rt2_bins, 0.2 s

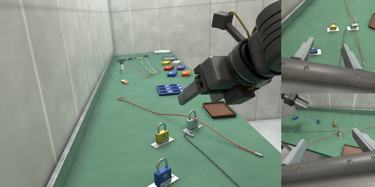R 445 -8 1103, 35 89 -30, 94 -33 11, 110. L 454 419 1049, 76 -24 -60, -41 -90 -16, 66. Camera 216 826 1215, 67 -68 -31, -73 -68 -8

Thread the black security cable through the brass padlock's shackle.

0 128 128 128 128 128 128 0 138 110 97 115 131 131 130
